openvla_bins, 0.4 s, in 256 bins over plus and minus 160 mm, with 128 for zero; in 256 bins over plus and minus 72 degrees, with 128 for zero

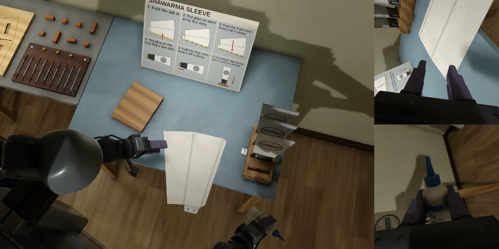R 257 320 1134, 71 -24 66, -23 81 54, 39. L -98 80 1281, 78 -2 62, -57 37 73, 40. Base. Camera 2091, 0 -35 -94

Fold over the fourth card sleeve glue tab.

128 128 128 128 128 128 3 128 128 128 128 128 128 109 119 31 146
